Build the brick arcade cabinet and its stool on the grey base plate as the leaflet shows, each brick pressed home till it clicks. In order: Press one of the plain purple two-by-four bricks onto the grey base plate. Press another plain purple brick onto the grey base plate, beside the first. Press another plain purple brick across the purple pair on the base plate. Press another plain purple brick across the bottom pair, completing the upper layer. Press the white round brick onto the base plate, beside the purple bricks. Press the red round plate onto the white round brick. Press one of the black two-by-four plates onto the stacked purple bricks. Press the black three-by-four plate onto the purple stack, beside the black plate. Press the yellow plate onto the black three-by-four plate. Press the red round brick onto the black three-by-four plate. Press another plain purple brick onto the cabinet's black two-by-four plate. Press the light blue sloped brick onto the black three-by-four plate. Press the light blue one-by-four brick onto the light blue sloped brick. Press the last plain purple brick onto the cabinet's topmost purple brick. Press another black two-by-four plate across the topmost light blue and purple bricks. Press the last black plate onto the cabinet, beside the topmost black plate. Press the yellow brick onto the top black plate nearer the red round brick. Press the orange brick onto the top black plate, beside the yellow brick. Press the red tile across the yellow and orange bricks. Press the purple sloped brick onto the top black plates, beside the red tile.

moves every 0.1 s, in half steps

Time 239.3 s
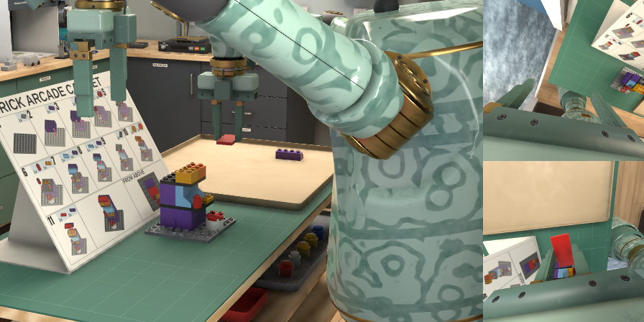C514 R490589634501600500597499475031e544541685 L452550515499600500519500598110e487505451

R456484396496512500500
R452496399496512500500
R454504407497510501500
R457506418497508501500
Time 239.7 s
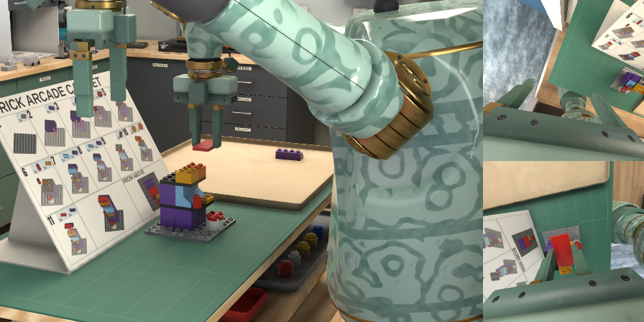C514 R480588614501600499594498467031e522541675 L452550515499600500519500598110e487505451

R465512433497508501500
R472516449497506501500
R481518468499504502500
R491518483
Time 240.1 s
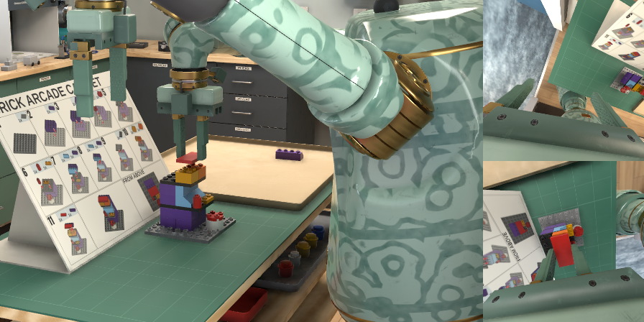C514 R474591604501600498593498463031e512543667 L452550515499600500519500598110e487505451

hold
hold
R502500501
hold
hold
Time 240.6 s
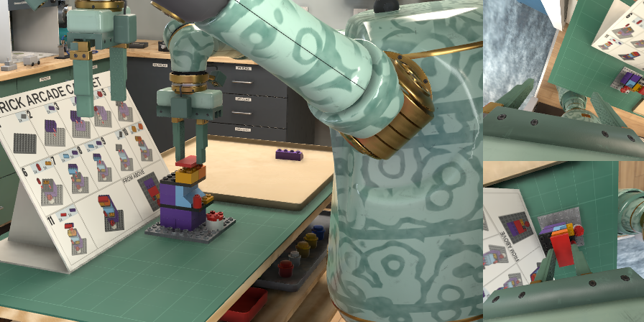C514 R474592604501600498593498463031e511544667 L452550515499600500519500598110e487505451

R500504500
R501508498497500501500
R501510498
R500506500499500502500
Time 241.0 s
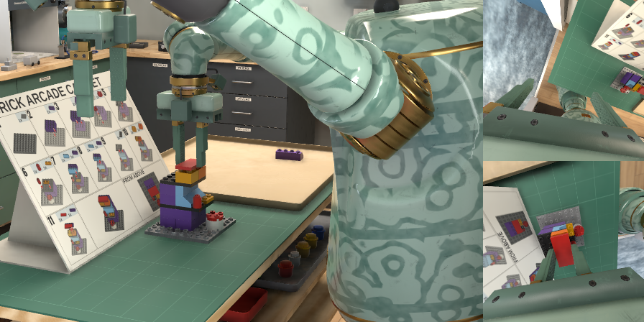C514 R474594604501600497593498463031e511545667 L453550515499600500519500598110e487505451

R500506500
R500508500
R500510500
hold
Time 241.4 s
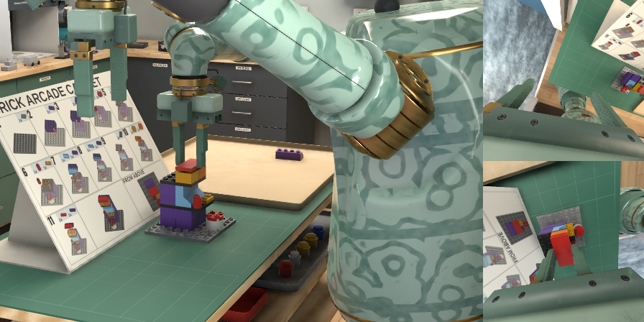C514 R474594604500600497593499463031e511545667 L453550515499600500519500598110e487505451

hold
R500502500496500502500e506498506
R501496503495500501500
R501496503495500501500
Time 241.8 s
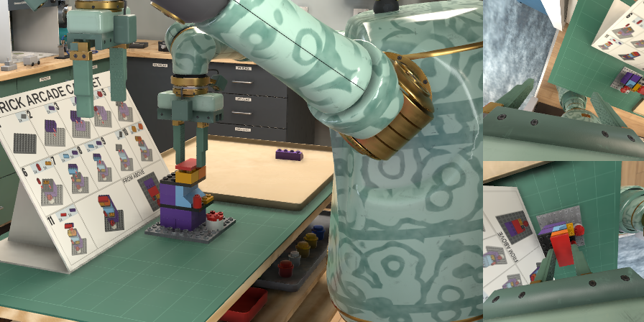C514 R474594604500600495593498463031e512545668 L452551515499600500519500598110e487505451

R500500500
R501502498
R501502498
R500504500
hold
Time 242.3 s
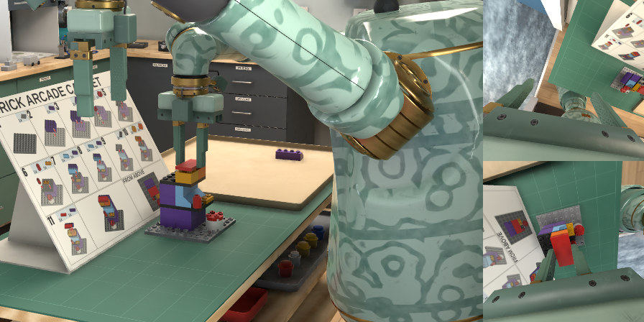C514 R474594604499600494593499463031e513545668 L453550515499600500519500598110e487505451

R500504500
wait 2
R500512500
R500520500
R500528500
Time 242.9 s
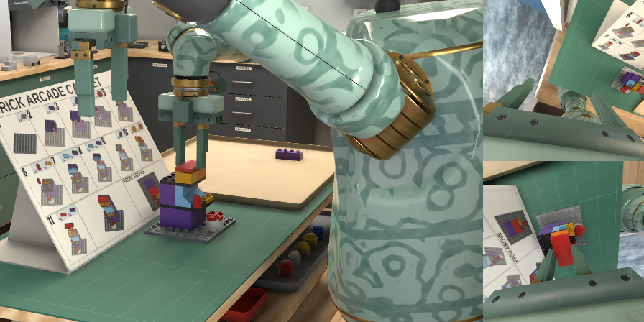C514 R474595604499600494593499463031e513546668 L453550515499600500519500598110e487505451

R500532500
R502530501
R502528501
R502516501
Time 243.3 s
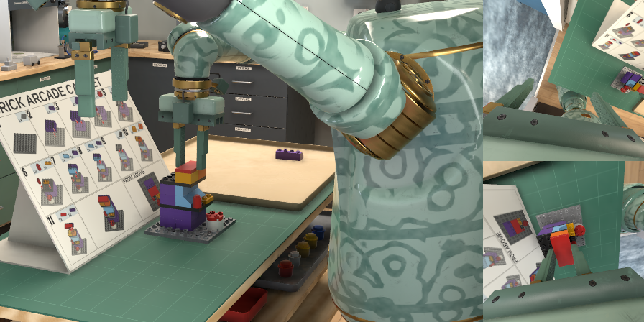C514 R474595604498600494593500463031e513546668 L453550515499600500519500598110e486505451

R502504501
R502502501
hold
hold
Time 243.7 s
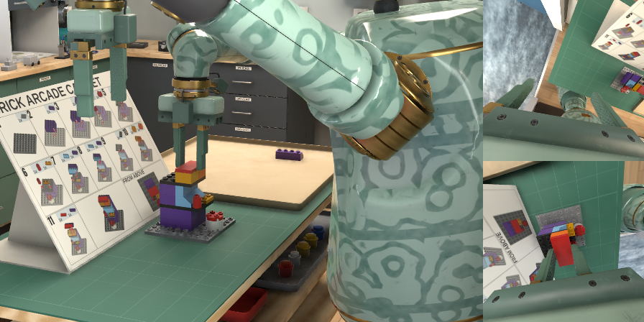C514 R474595604498600494593499463031e513546668 L453550515499600500519500598110e487505451

hold
R500500500501500498510
R502502501501500498507
hold
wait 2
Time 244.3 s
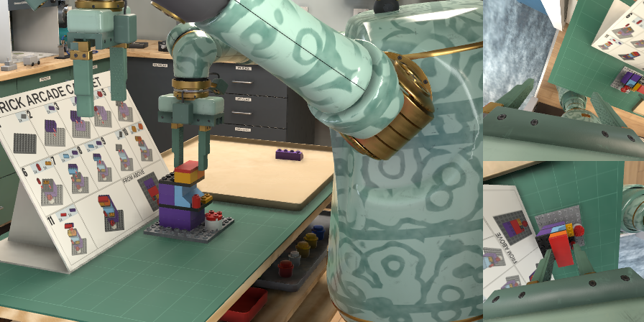C514 R474596604499600494593499464038e513546668 L453550515499600500519500598110e487505451

R500500500
R501496498
R501484498
R502472504
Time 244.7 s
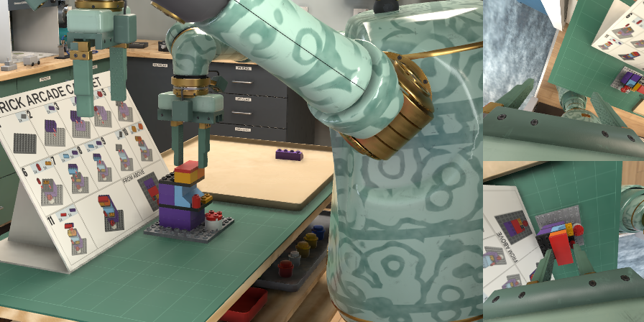C514 R474594604499600495593499463038e513546668 L452550515499600500519500598110e487505451

R512468523
R525470549500500500540
R539478573
R547488591500498500500
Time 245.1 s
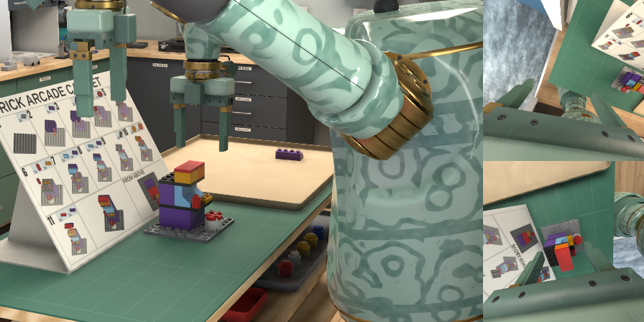C514 R480588616499600494593499464078e521542675 L452550515499600500519500598110e487505451

R550496598503498499500
R549500600
R549508600
R549514600501498498500
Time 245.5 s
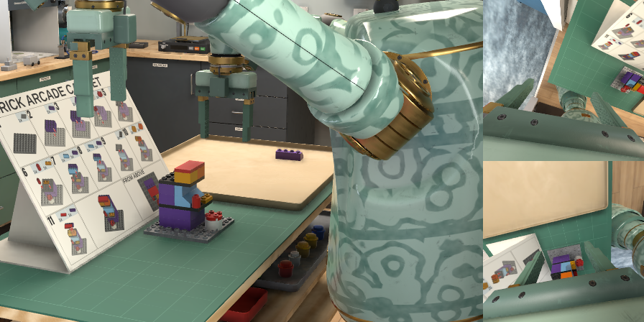C514 R490589637499600495593499465078e543543685 L452550515499600500519500598110e487505451

R548520601
R546522600503498499500
R543524601
R541522602503498499500
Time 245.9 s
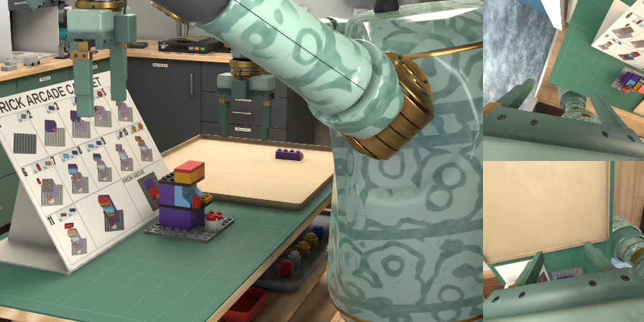C514 R500594658499600496594499466078e565544687 L453550515499600500519500598110e487505451

R541522602
R541522602503500499500
R540524604504498500500
R538524603
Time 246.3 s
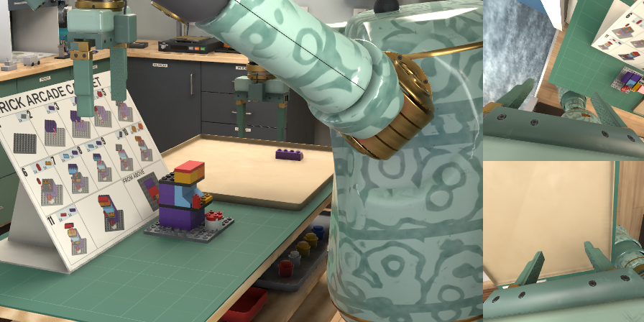C514 R508599680499600497595500467078e580545686 L453550515499600500519500598110e487505451

R537524604e536504493
R537522604504500498500e526504494
R535522603e518504497
R535522603503498499500
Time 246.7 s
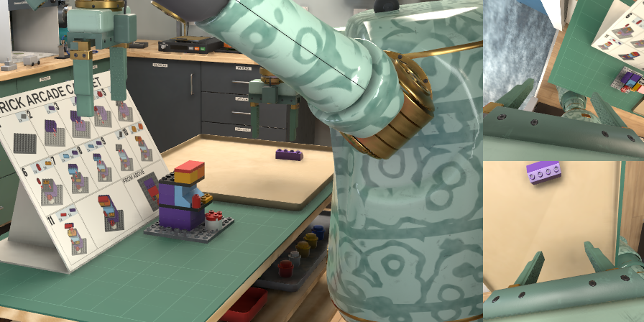C514 R516603702500600498595499468078e586545684 L453550515499600500519500598110e487505451

R534524605
R532524604504498500500
R527522597
R527522585
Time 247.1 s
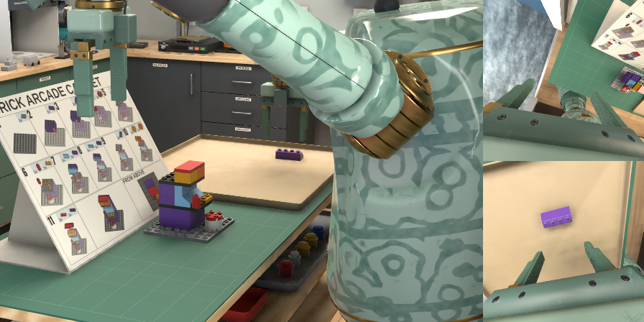C514 R523608723500600499595500469078e584545685 L453550515499600500519500598110e487505451

R521524568
R516526553503500499500
R510522536
R505518519
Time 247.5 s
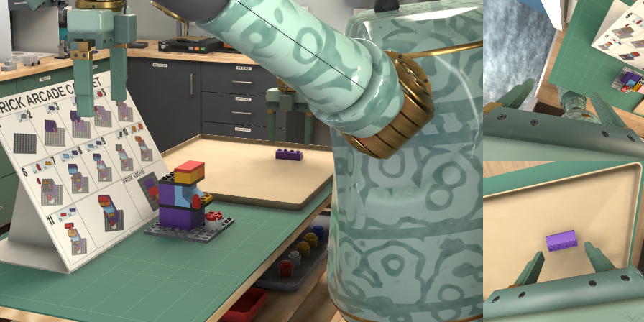C514 R526614733500600499595500469078e580546686 L452550515499600500519500598110e487505451

hold
hold
hold
R500500500
R499500502
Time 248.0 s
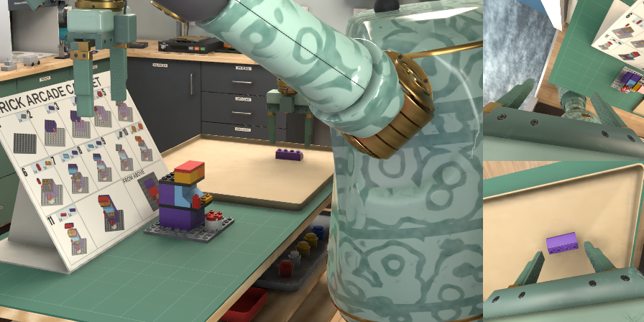C514 R526614733500600500595500469078e579546686 L453550515499600500519500598110e487505451

R500502504
R500506507
R501510505501500503500
R501512503
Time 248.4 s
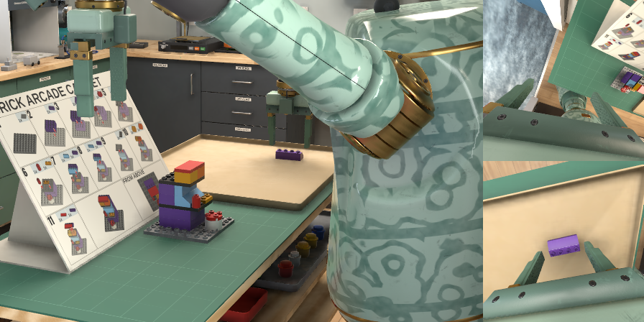C514 R526616734499600500595500469078e578546686 L452550515499600500519500598110e487505451

R502520501
R501528498
R500526500
R500516500
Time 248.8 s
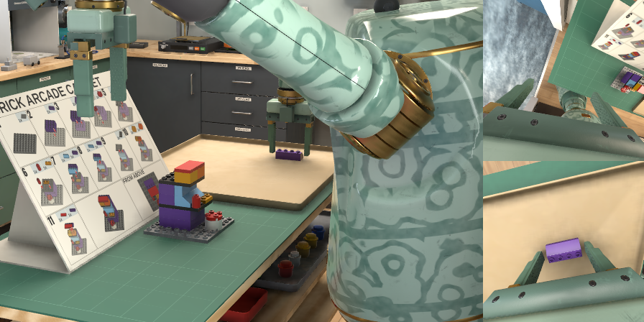C514 R526621734499600500595501469078e577547686 L452550515499600500519500598110e487505451

R501508498
R501504498
hold
hold
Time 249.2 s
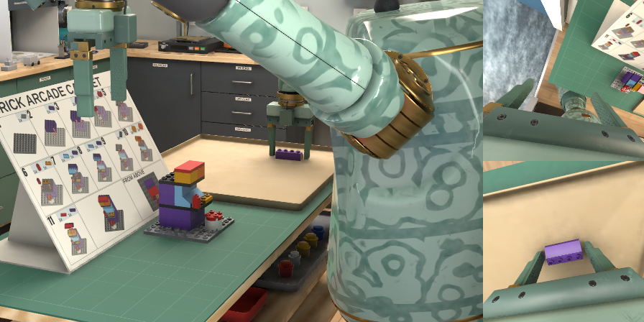C514 R526622734499600500595501469078e577547686 L453550515499600500519500598110e487505451

R500500500500498500460
R500500500500498500460
R500498500500500500460
R502498501500500500490
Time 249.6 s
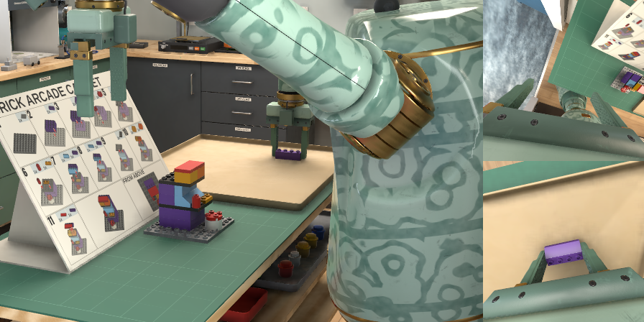C514 R526622734499600500595501469063e577547686 L452550515499600500519500598110e487505451

R502496501500500500490
R503490499500500500490
R501478498
R501462498
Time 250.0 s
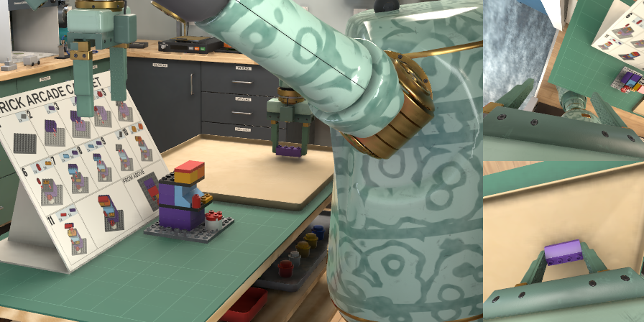C514 R526619734499600500595501470063e578546686 L453550515499600500519500598110e487505451

R500454500
R500468500
hold
hold
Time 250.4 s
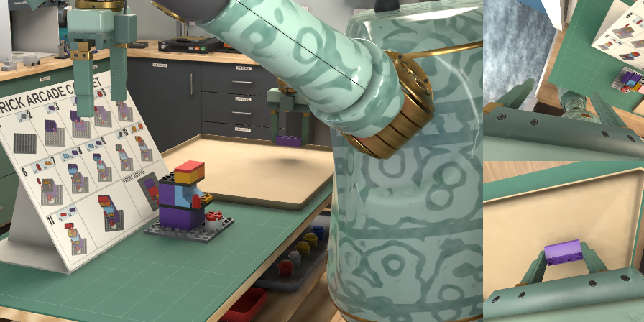C514 R526614734499600500595501470063e579546686 L453550515499600500519500598110e487505451

hold
R498488492
R495478481500496500500
R488472461500490500500
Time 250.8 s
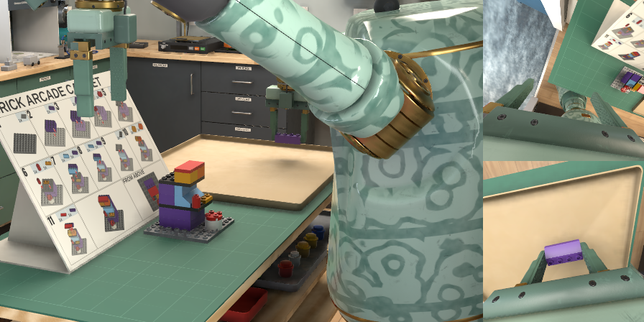C514 R525611732499600500596501471063e580545686 L453550515499600500519500598110e487505451

R483472442500482500500e525502496
R476472422498474499500e525504496
R469474406498470499500
R464476398498468499500
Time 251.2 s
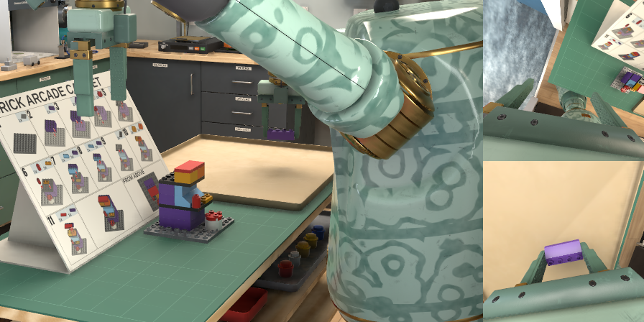C514 R519605714499600501600501490063e585545685 L453550515499600500519500598110e487505451

R465478397498466499500
R464476398497466501500
R464476398497466501500
R463476396498466499500
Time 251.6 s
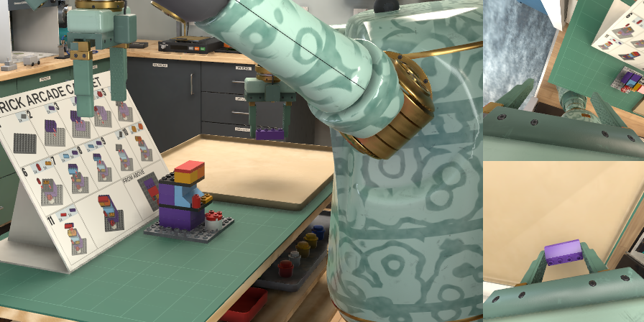C514 R511600693499600501599501515063e584544685 L453550515499600500519500598110e487505451

R462478397498466499500
R459478398498466499500
R458478400497466501500
R457476402497466501500
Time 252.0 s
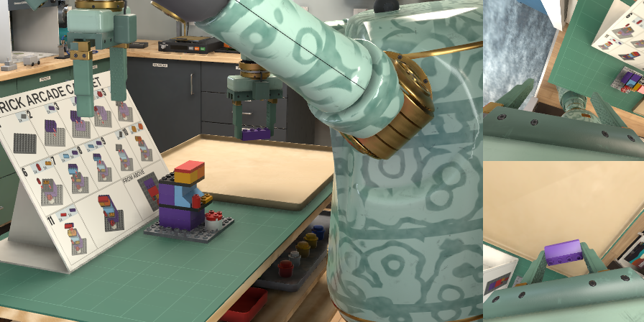C514 R503596672499600500592500539063e575544687 L452550515499600500519500598110e487505451

R456476401498466499500
R454476400498466499500e413496503
R452478403498466499500e411488497
R453476406499466502500
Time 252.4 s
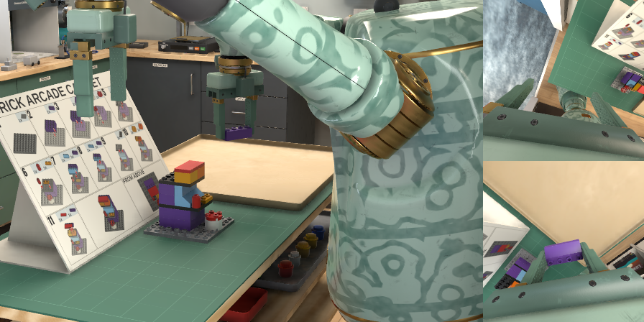C514 R492591651500600500579500561063e557544687 L452550515499600500519500598110e487505451

R451478405499466502500
R449482404500468500500
R446486405498468499500
R445492406497466501500
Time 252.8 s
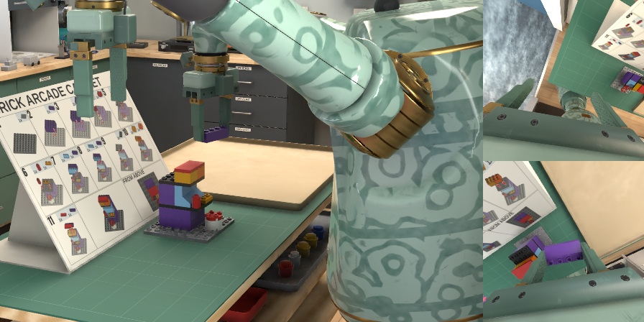C514 R481587630501600500562500579063e535542682 L452550515499600500519500598110e487505451

R446498409499466502500
R450502414499468502500
R453504422499472502500
R462510439499478502500
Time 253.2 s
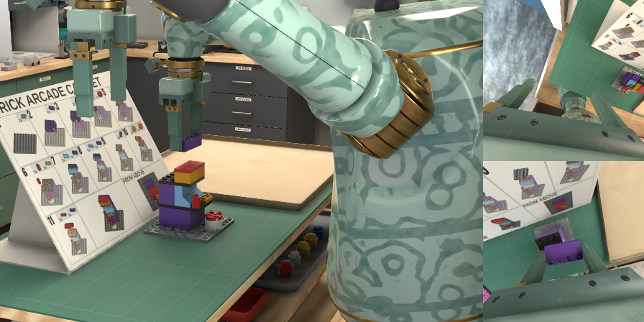C514 R470588613500600500543500590063e516541671 L452550515499600500519500598110e487505451

R471514454499482502500
R480516470497488501500
R489514482
R497510494
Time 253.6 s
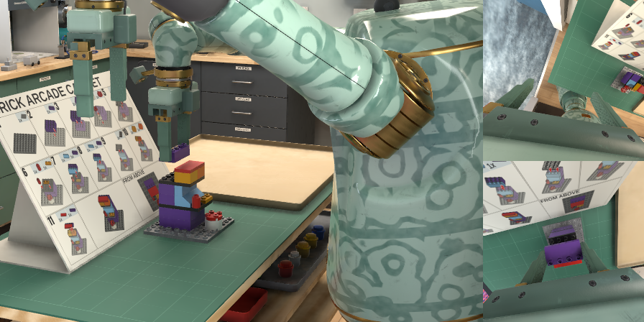C514 R467591607500600499536501593063e510542665 L452550515499600500519500598110e487505451

R500504500502500501500
R502500501
hold
hold
hold
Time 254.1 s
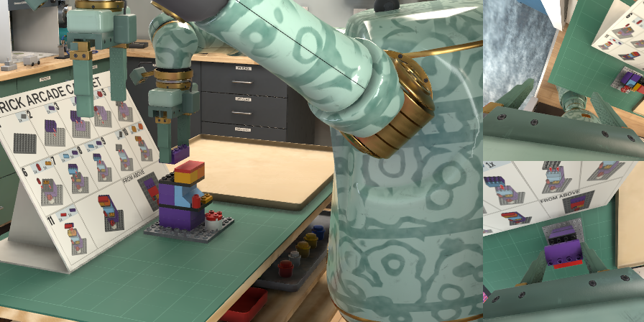C514 R467591607500600500536500593063e510542665 L452550515499600500519500598110e487505451

R497504501
R496512502498498499500
R499518502
R500520500
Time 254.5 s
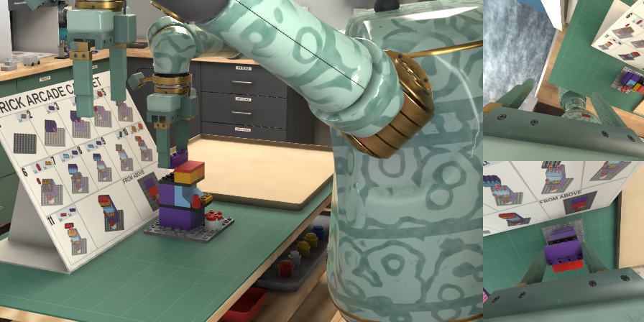C514 R466594607500600499536501593063e510544665 L452550515499600500519500598110e487505451

R503520499
R504522498
R503516499
R502508501
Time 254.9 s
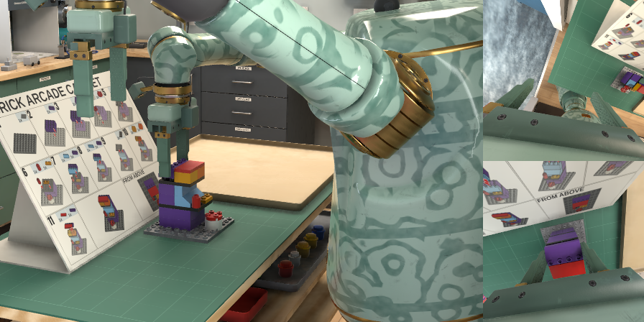C514 R466598607500600499536500593063e510546665 L452550515499600500519500598110e487505451

R502504501
R501506498
hold
hold
R500504500500500500500
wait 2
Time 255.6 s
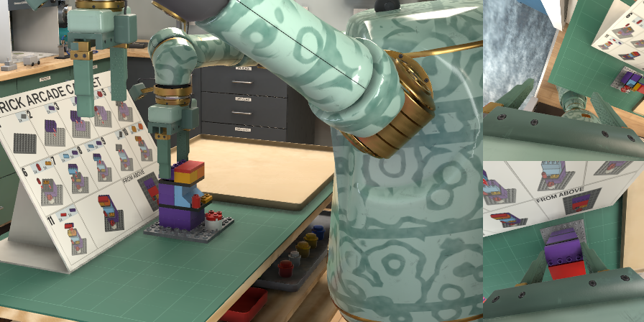C514 R466599607500600500536500593063e510546665 L453550515499600500519500598110e487505451

R500512500
R500520500
R500528500
R500534500
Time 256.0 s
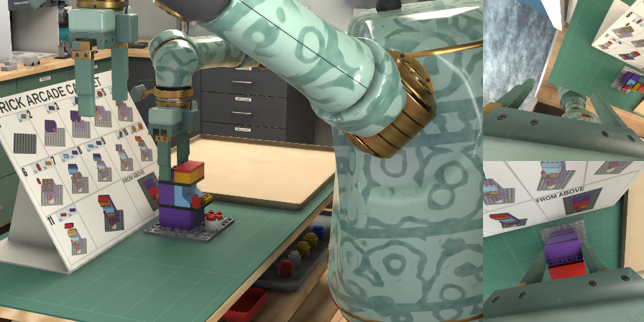C514 R466599607499600500536501593063e510547665 L453550515499600500519500598110e487505451

R501530498
R500528500
R500516500
R500504500
R500502500
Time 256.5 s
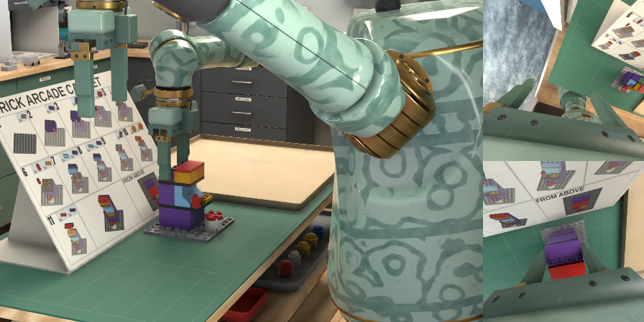C514 R466599607500600500536500593063e510547665 L453551515499600500519500598110e486505451

hold
hold
hold
R501502498500500500510
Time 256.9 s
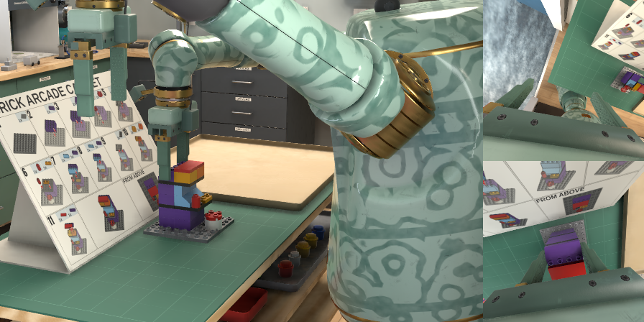C514 R466599607500600500536501593063e510547665 L453550515499600500519500598110e487505451

R501502498500500500507
hold
hold
R502496501
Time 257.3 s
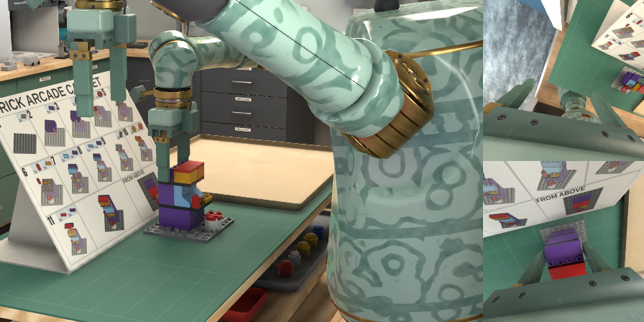C514 R466600607500600500536500593070e510547665 L452550515499600500519500598110e487505451

R502486501
R502472501
R507454504
R515442513
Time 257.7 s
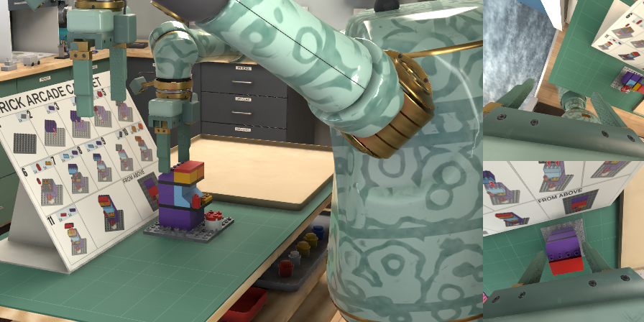C514 R467594607500600500536501593070e510544666 L452550515499600500519500598110e487505451

R537442533
R559450555500500500520
R568458569
R568466574
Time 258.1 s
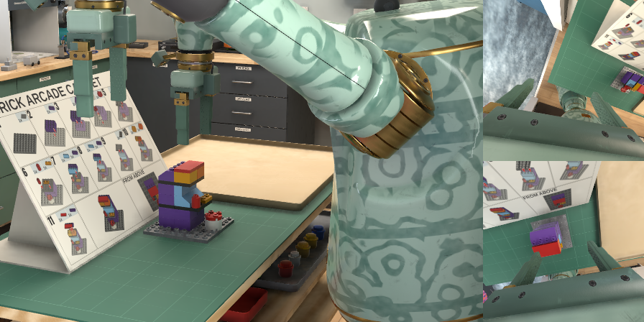C514 R477583618499600499536501593090e522538675 L453550515499600500519500598110e487505451

R561478574
R548488574
R534494566
R525496553
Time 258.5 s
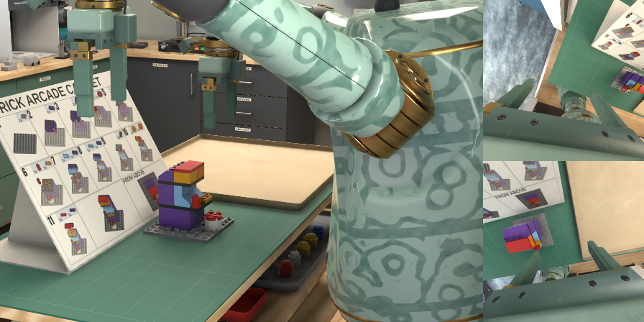C514 R488580633499600499536501593090e539538683 L453550515499600500519500598110e487505451

R515498539
R509500524
R505500512501500498500
hold
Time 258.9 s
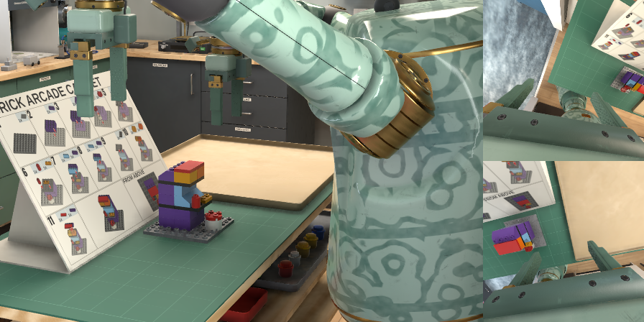C514 R490580639500600499536501593090e545538685 L453550515499600500519500598110e487505451

hold
hold
hold
hold
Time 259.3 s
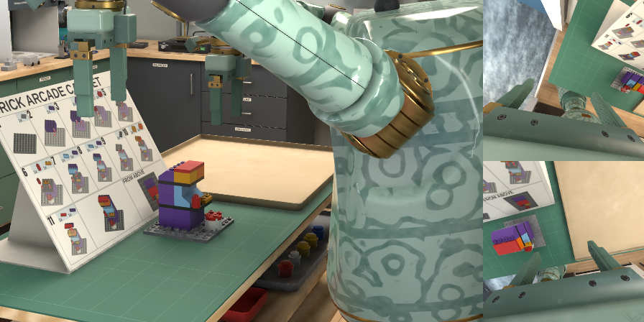C514 R490580639500600500536500593090e544538685 L452550515499600500519500598110e487505451

hold
hold
hold
hold
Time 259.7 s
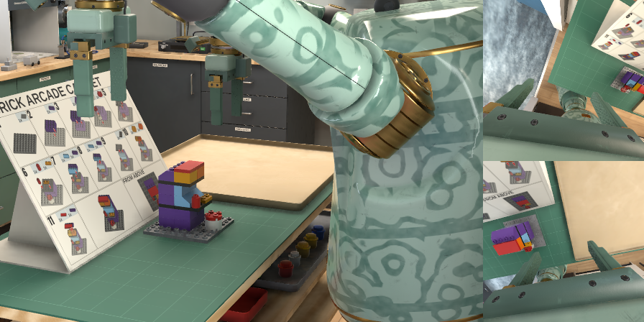C514 R490580639500600500536500593090e544538685 L452550515499600500519500598110e487505451

done
